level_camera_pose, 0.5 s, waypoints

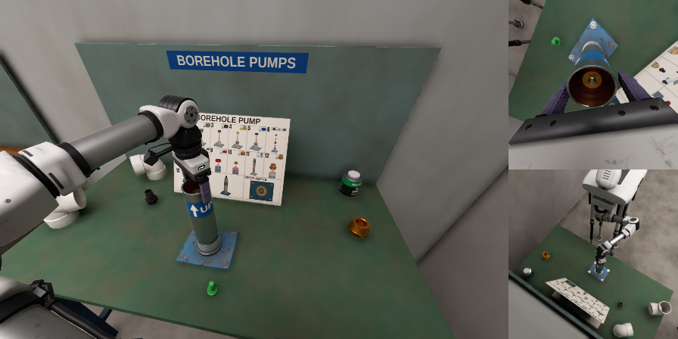R -161 369 411, 0 100 1, -68 0 74, 87. Base. Head 5 36. Camera 647, 0 59 81, 100 0 0
R460592353500600501432500574087 B500500500 E500500

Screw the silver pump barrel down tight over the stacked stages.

R460592353500600501432500573064
